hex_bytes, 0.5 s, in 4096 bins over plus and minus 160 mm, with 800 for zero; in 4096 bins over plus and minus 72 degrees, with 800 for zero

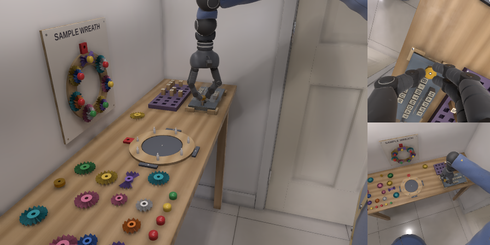R 79 405 1066, 0 100 0, -100 0 -10, 13, tips 0 -18 176, 15 16 178, -15 19 178. Base. Camera 478, 0 45 89, 100 0 0

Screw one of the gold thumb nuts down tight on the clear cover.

8058038018037FD791E1C8006FA8628008FF85C80090F860800800800
